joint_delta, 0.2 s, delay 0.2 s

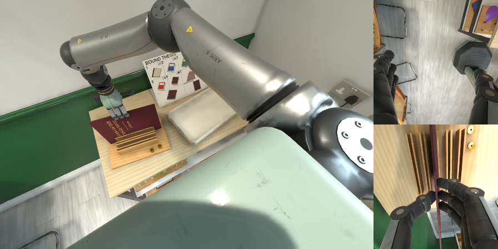R joints 101 -4 -119 62 -68 23 -12, 608 19 1013, 0 0 -100, -98 18 0, 0, tips 0 -7 144, 23 10 146, 0 10 147, -23 10 147. L joints 138 11 120 107 39 34 -121, 389 580 1132, 0 0 -100, 0 -100 0, 126, tips 0 76 145, 23 -74 147, 0 -74 147, -23 -74 147. Torso joints 841. Base. Head -32 58. Camera 114 -33 1553, 45 -28 -85, -52 -85 0

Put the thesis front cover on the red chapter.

R506503503504496501500500t500522486i500484494m500485493r500485493 L500500500501500500500500 B500500500 E501500
